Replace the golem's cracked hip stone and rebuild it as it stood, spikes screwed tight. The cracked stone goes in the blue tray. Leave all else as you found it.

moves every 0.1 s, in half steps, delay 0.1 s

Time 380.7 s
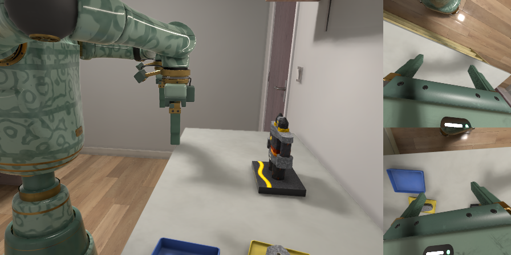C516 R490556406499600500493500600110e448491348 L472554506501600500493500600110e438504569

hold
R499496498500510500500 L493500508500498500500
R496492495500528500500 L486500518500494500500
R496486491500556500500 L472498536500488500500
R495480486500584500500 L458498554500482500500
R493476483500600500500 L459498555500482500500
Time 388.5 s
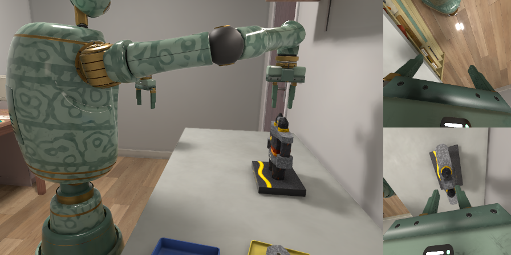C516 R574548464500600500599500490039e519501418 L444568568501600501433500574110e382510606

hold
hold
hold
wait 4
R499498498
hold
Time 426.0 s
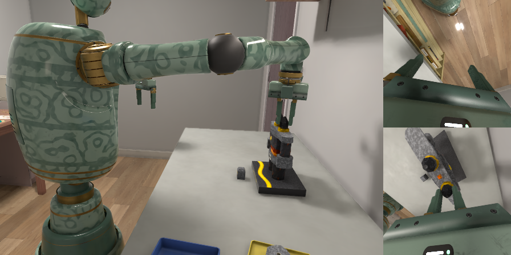C516 R573559454499600500594501466025e517506409 L444568568501600501433500574110e382510606

hold
hold
R497494500499466498500
R498494501499430498500
R498494501500406497500
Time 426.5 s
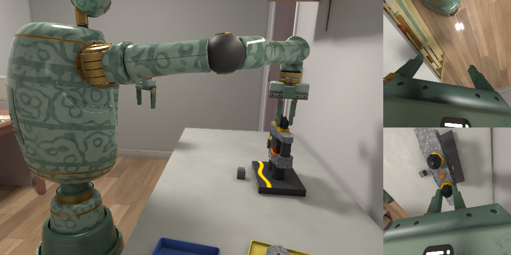C516 R573559454499600500599501484025e517505409 L444568568501600501433500574110e382510606

R498494501500396497500
R497494500500390497500
R497496500499388498500
R500500500500388500500
R500500500498390501500
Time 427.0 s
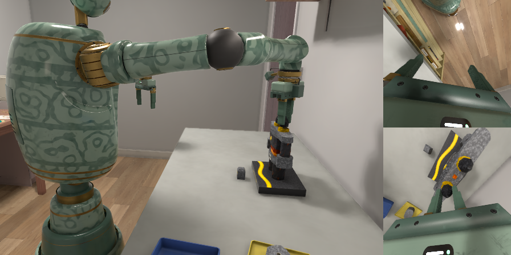C516 R573558455500600500562500578025e517503409 L444568568501600501433500574110e382510606

R499498498500398500500
R497498500500414500500
R499500498500448500500
hold
hold
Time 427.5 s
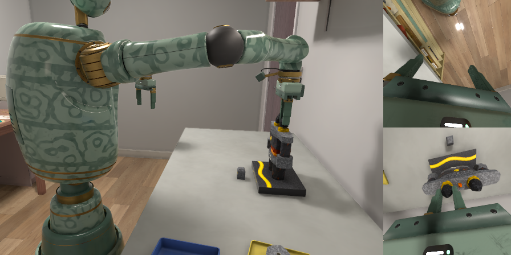C516 R573558454500600500506500600025e517502409 L444568568501600501433500574110e382510606

hold
R497472500
R494450499
R481458494
R462488489
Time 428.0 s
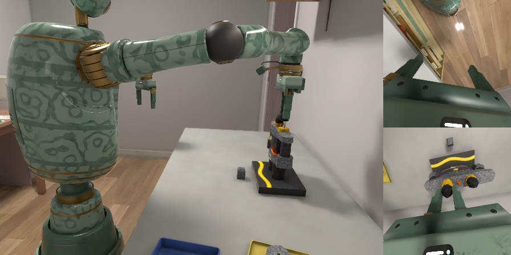C516 R572551454501600500506500600025e516499407 L444568569501600500433500574110e382510606

R441524481
R427550479
R425568479
R427576479
R434582482
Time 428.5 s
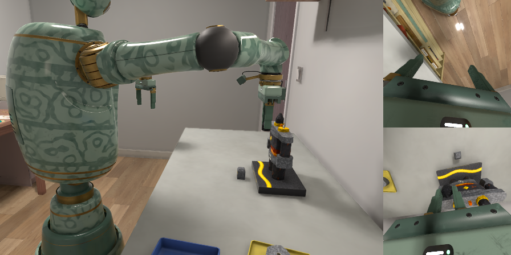C516 R554565449501600500506500600025e511505392 L444568568501600500433500574110e382510606

R440584482
R446588485
R450592487
R459596488
R466598491
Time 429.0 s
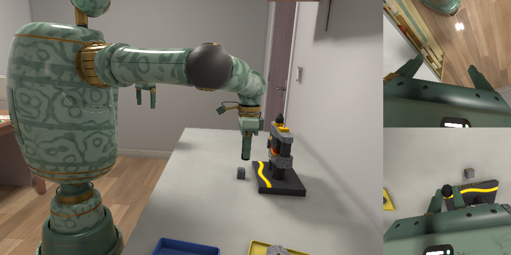C516 R541589446500600500507500600025e507514385 L444568568501600500433500574110e382510606

R475596493
R485590496
R492564499
R497532500
R500516500
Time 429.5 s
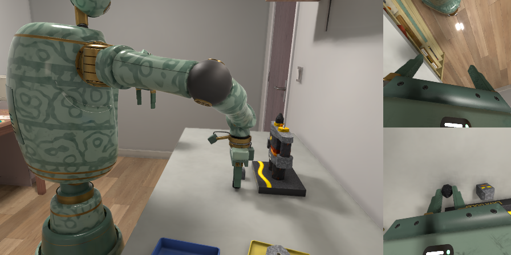C516 R537608445500600500507500600025e508520387 L444568568501600501433500574110e382510606

R500514500
R500508500
hold
hold
R499502498500500500515
hold
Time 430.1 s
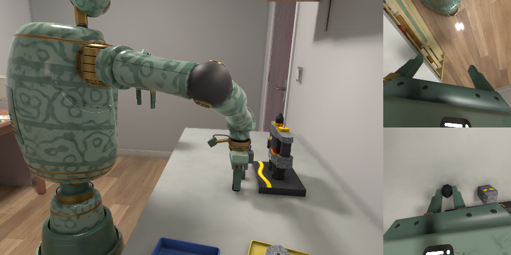C516 R537610445500600500506500600025e509521387 L444568568501600501433500574110e382510606

hold
hold
R500482500
R500452500
R503420500500506500500
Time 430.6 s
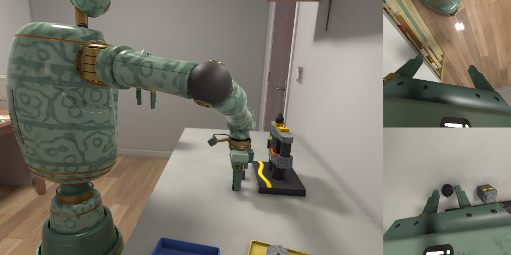C516 R537606445500600500507500600040e508520386 L444568568501600501433500574110e382510606

R504398502500518500500
R509390506500540500500
R516388511500566500500
R522398516501590502500e506468508
R527412520501606502500
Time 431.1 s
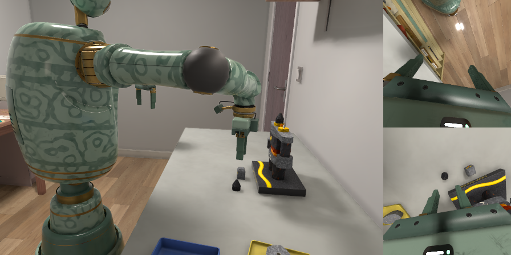C516 R540581446501600500541500591040e506514383 L444568568501600501433500574110e382510606

R528426521500612500500
R527438520500612500500
R527448520500614500500
R527456520500612500500
R527462520500614500500
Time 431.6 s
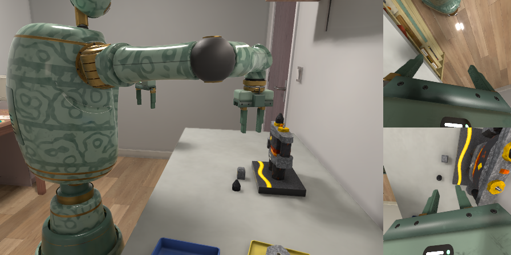C516 R548563452500600500600500503040e511508391 L444568568501600501433500574110e382510606

R527466520500614500500
R527470520500612500500
R527472520502612499500
R527474520502614499500
R530476520502614499500
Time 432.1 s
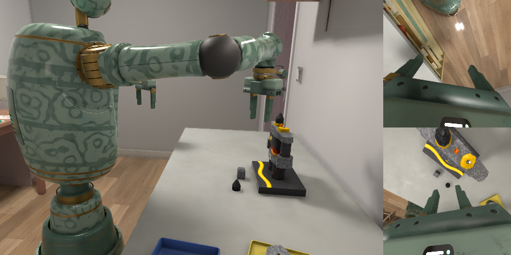C516 R556555457500600500553500415040e514507399 L444568568501600501433500574110e382510606

R528480521500612500500
R527482520500614500500
R527484520500614500500
R527484520500612500500
R527486520500612500500
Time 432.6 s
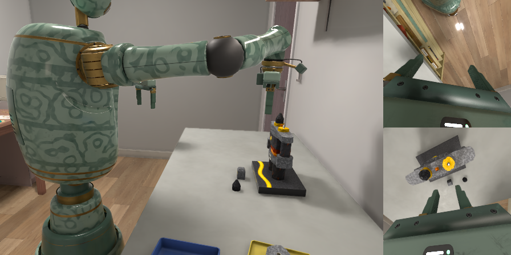C516 R563550463499600500455500411040e518507408 L444568568501600501433500574110e382510606

R527488520500614500500
R527492520499614498500
R527494520499614498500
R527496520502612499500
R527496520502610499500
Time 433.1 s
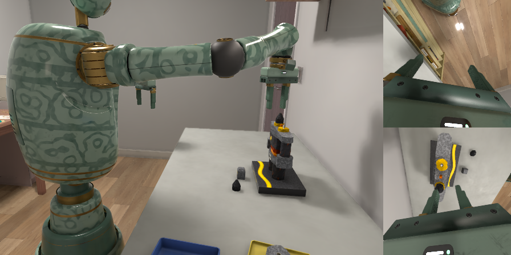C516 R570548468499600500401499483040e519508417 L444568568501600501433500574110e382510606

R525502517500598500500
R517506513500572500500
R510508507499542498500
R504504502500518497500
hold
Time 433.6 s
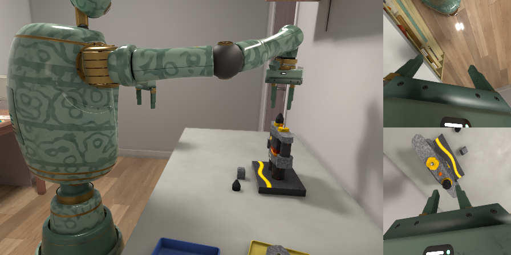C516 R575550471500600500412500548040e520510426 L444568568501600501433500574110e382510606

R499498498500500500500
hold
hold
hold
hold
R499510498
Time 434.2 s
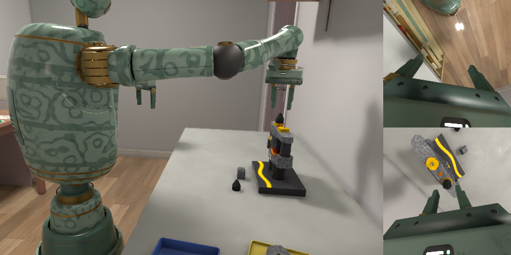C516 R575550471500600500412500548040e520510426 L444568568501600501433500574110e382510606

R500522500
R500538500
R500544500
R500536500
R498522501
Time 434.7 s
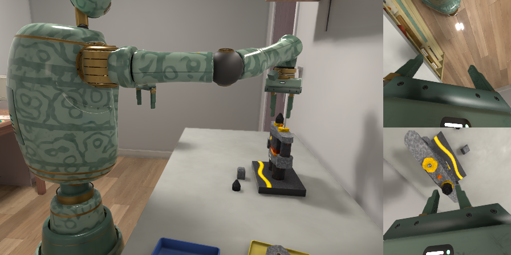C516 R575559471500600500412500548040e520515425 L444568568501600501433500574110e382510606

R498508501
hold
hold
R499498498500500500480
hold
hold
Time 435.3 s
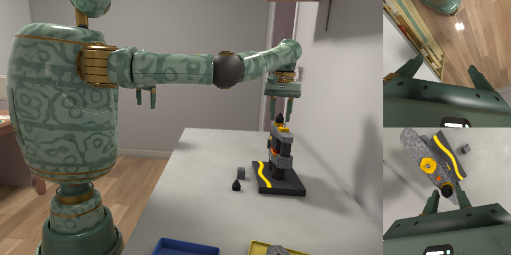C516 R575560471500600500412500548026e520515425 L444568568501600501433500574110e382510606

hold
hold
R499500498500500500493
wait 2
R500500500500478500500
R500500500500454500500
R499500498500442500500
R499500498500446500500
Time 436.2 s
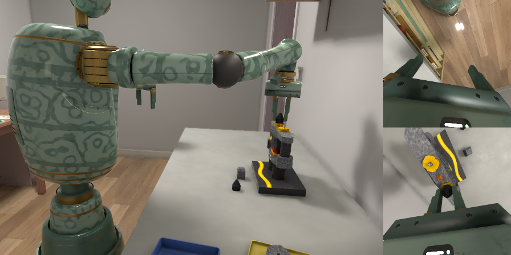C516 R575560471500600500404500529025e520515425 L444568568501600501433500574110e382510606

R499500498500466500500
hold
hold
R497500500500464500500
R497500500500428500500
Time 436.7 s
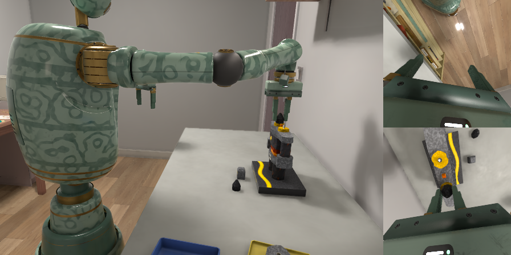C516 R575560471500600500400500507025e520514424 L444568568501600500433500574110e382510606

R497500500500404500500
R499500498500392500500
R499500498500386500500
R499500498499386498500
R499500498499386498500
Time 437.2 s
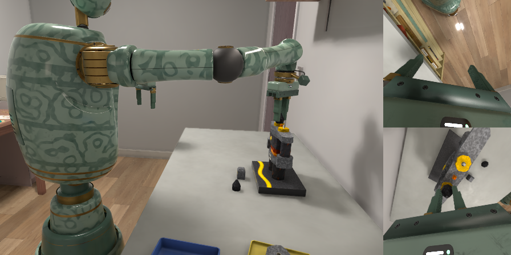C516 R575560471500600501434500425025e520511424 L444568568501600500433500574110e382510606

R499500498499386498500
R499500498499386498500
R499500498499386498500
R499500498499388498500
R499500498499386498500
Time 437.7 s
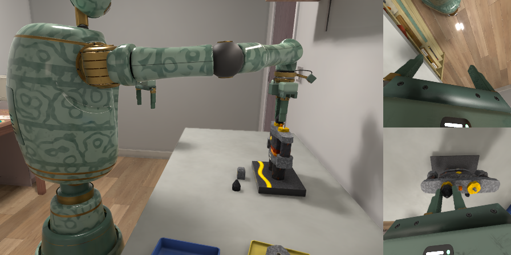C516 R575560471499600500531500405025e520508424 L444568568501600500433500574110e382510606

R499500498499386498500
R499500498499386498500
R499500498499386498500
R499500498499386498500
R499500498500388497500
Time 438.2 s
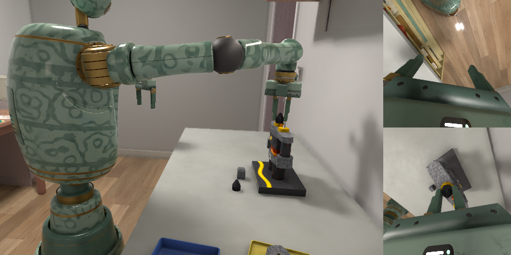C516 R575560471499600500597501477025e520506425 L444568568501600500433500574110e382510606

R499500498500388497500
R499500498500386497500
R499500498500386497500
R499500498500386497500
R499500498500388497500
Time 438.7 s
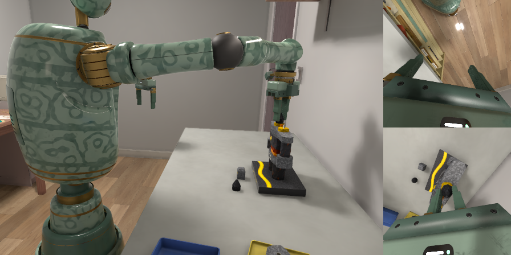C516 R575559471499600500570501571025e520504425 L444568568501600500433500574110e382510606

R497500500500396497500
R497500500502412499500
R497500500502446499500
hold
hold
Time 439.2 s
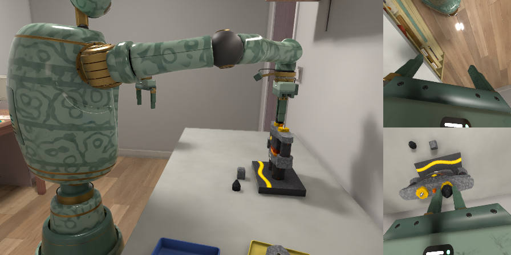C516 R575559471500600500505500600025e519503425 L444568568501600500433500574110e382510606

hold
R499500498502500499513
hold
hold
hold
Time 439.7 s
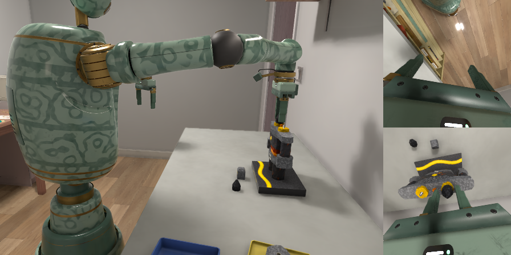C516 R575560471500600500505500600038e519503424 L444568568501600501433500574110e382510606

R498498501500520500500
R498498501500552500500
R500498500500582500500
R500500500500600500500
R500500500500608500500
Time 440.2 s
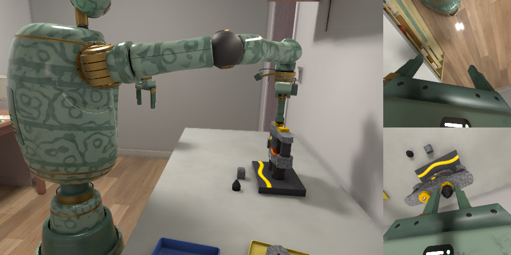C516 R575559471500600500546500589038e520503425 L444568568501600501433500574110e382510606

R499500498502612499500
R499498498502612499500
R499498498500612500500
R498498501501612502500
R498500501502612499500
